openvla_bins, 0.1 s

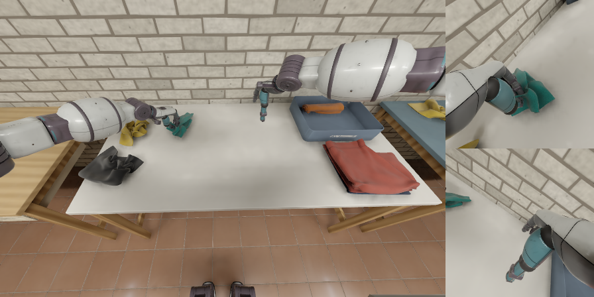R 169 -191 749, -7 62 79, -14 -79 60, 81, tips 21 -11 152, 22 127 153, 8 54 93. L -284 -132 924, 6 54 84, -49 75 -44, 4, tips 20 -51 150, 29 -74 154, 6 -76 154. Base. Head 0 52. Camera 1481, 0 -62 -79

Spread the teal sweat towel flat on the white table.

128 126 124 129 122 135 171 128 129 129 128 127 129 128 128 128 129 124 123 128 128 128 0 128 128 128 128 128 128 128 128 128 128 128 128 128 128
